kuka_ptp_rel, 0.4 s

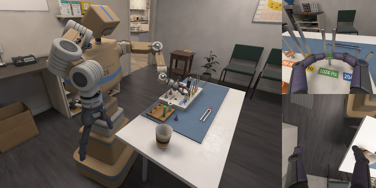R joints 138 14 123 67 66 56 100, 418 -527 251, 0 0 -100, 0 100 0, 126, tips 0 -74 146, 0 74 147. L joints 98 28 -137 93 5 -57 -143, 640 236 103, 94 -1 -33, 0 -100 1, 19, tips 0 19 131, 0 -17 131. Torso joints 384. Base. Camera 692 -802 634, -35 80 -49, 91 41 2

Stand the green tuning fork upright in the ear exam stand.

L: PTP_REL {A1 -1.06, A2 -0.86, A3 -1.13, A4 -1.32, A5 1.72, A6 0.05, A7 -0.12}
L: GRIP(4.4)
